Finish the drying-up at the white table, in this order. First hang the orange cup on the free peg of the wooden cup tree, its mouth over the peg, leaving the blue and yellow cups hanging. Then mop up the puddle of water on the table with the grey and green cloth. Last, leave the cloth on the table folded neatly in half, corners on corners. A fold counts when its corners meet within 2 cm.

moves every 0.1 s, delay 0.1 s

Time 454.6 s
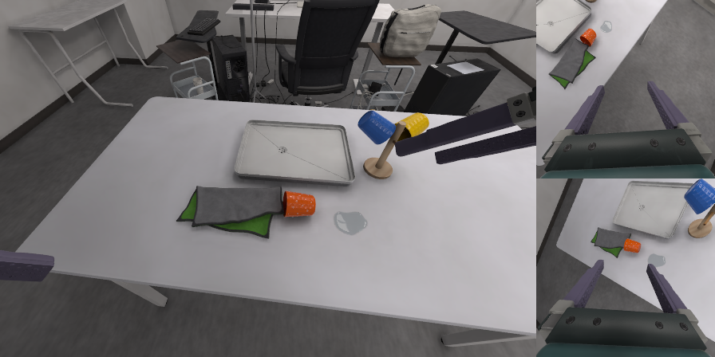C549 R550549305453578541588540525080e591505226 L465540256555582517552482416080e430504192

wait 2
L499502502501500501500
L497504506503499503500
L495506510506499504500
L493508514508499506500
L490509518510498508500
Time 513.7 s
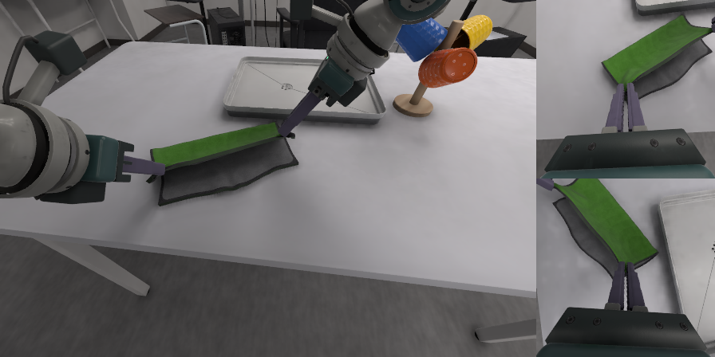C550 R505563327453586518536500593004e577483295 L456563305507578562599500489006e444510213

R504521493 L503521492
R503519494500500500530 L503518494500500500528
R502513496 L501512496
hold
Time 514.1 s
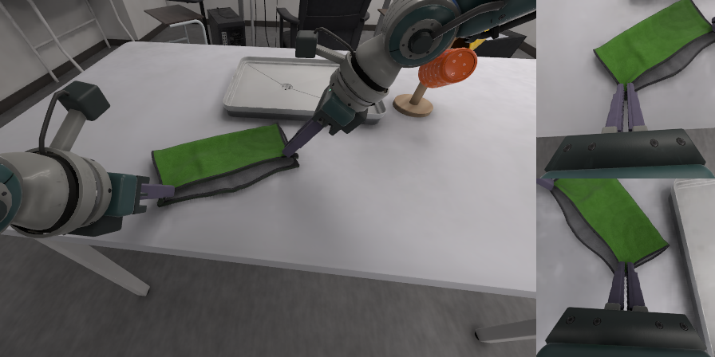C550 R507570324453586518536500593004e576487294 L458570302507579561599500489006e446512211

hold
hold
hold
hold
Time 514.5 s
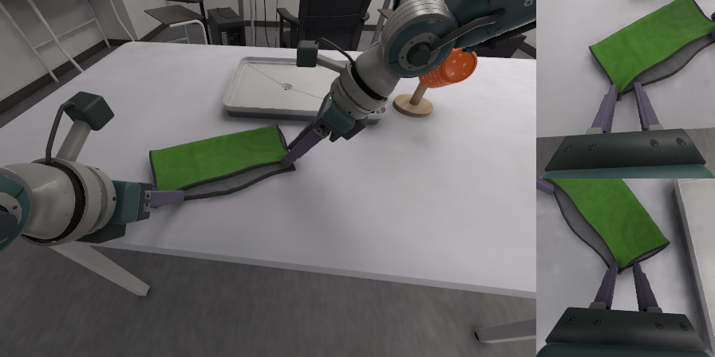C550 R507572323453586518536500593032e576487294 L458572301507579562599500489033e446513210

hold
hold
hold
R500491500 L499492500
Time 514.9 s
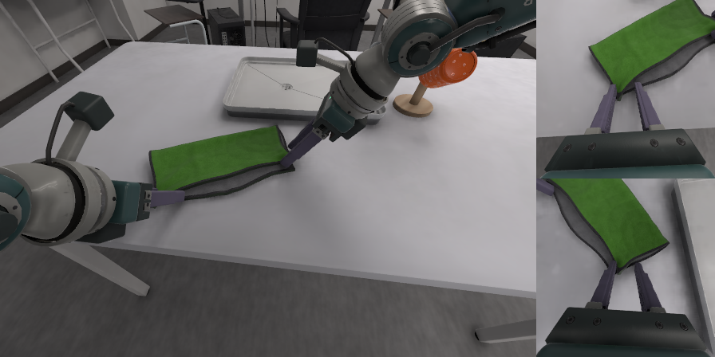C550 R507572323453586518536500593034e576487294 L458572301507579562599500489033e446513210

R501481500500500500540 L499482499499500500540
R506470501500500500540 L496470494500500500540
R513465503499500500540 L494464488500500500540
R520464504499500500540 L491464482500500500540
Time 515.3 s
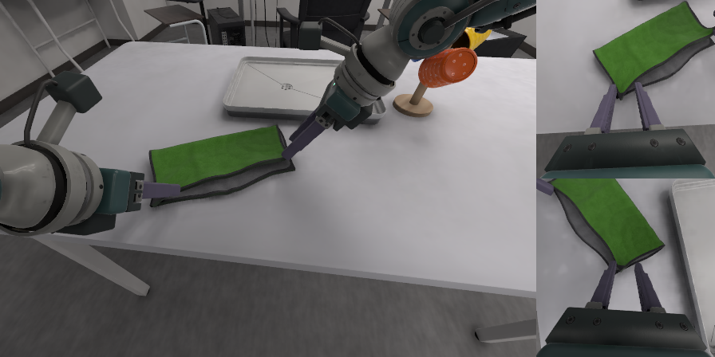C550 R508566323453586518536500593034e579484293 L458566300507579561599500489034e444512209

R523467505500500500538 L490467479500500500540
R520476504 L492476481500500499538
R515483503 L494483486
R508492501 L497491493
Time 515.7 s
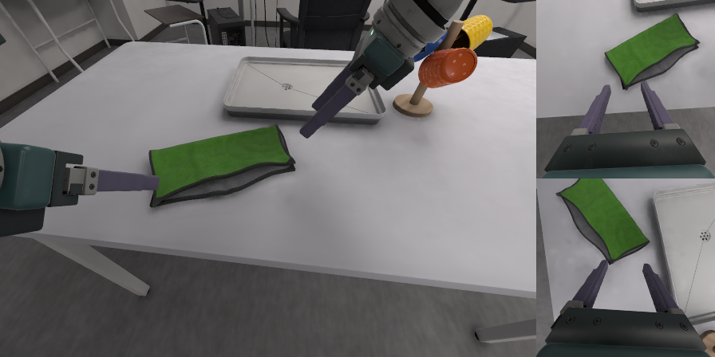C550 R516553325453586519536500593069e587475290 L454553293507579561599500489060e436510202

R503496501
hold
hold
hold
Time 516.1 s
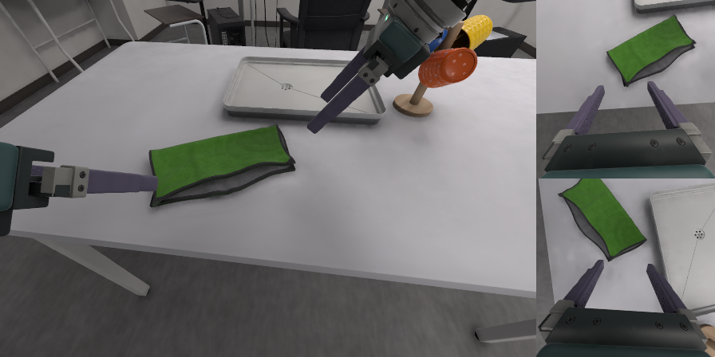C550 R518551325453586518536500593080e589473289 L453551291507579561599500489080e435510201

hold
hold
hold
hold
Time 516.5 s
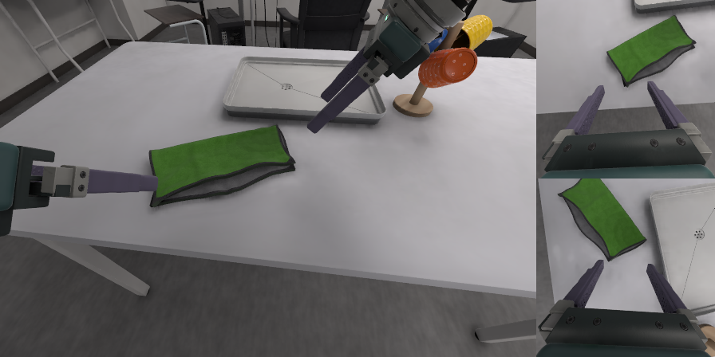C550 R518551326453586518536500593080e589473289 L453551291507579561599500489080e435510201

hold
hold
hold
hold
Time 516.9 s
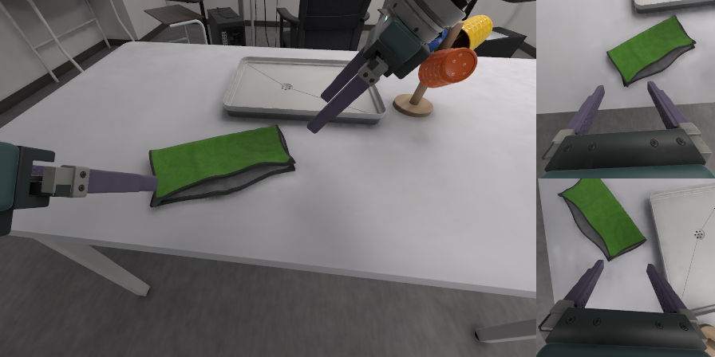C550 R518551326453586518536500593080e589473289 L453551291507579561599500489080e435510201

hold
hold
hold
hold
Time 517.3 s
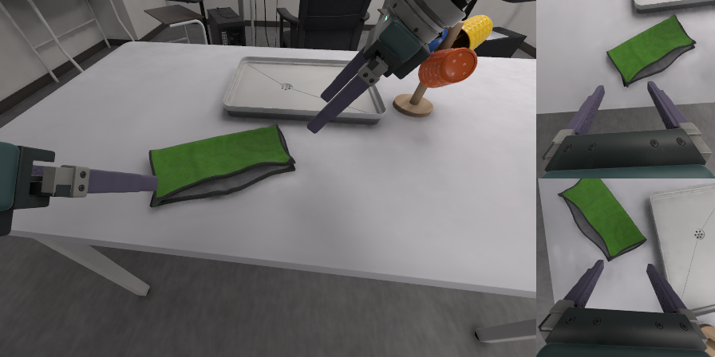C550 R518551325453586518536500593080e589473289 L453551291507579561599500489080e435510201

hold
hold
